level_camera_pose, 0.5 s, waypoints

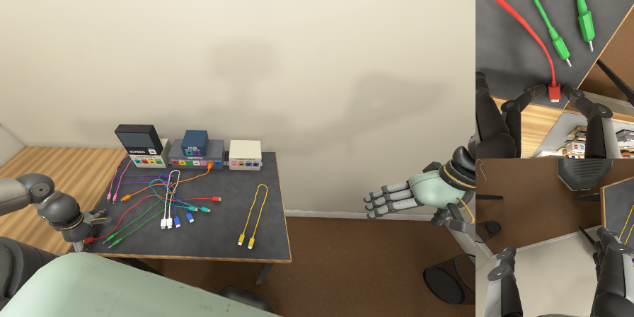R 414 424 197, 0 100 0, -97 0 26, 126, tips 0 -75 145, 23 74 147, 0 74 147, -23 74 147. L -537 681 217, -20 98 -4, 19 0 -98, 27, tips 0 23 145, 23 -102 129, 0 -21 146, -23 -102 129. Base. Camera 700, 0 75 67, 100 0 0
R603606299500600500403500526126t500500500i500500500m500500500r500500500 L366670304480598496519500402027t500500500i500500500m500500500r500500500 B500500500

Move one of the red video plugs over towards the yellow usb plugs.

R604606299 L367672304480598496519500402005t500494500m500507500
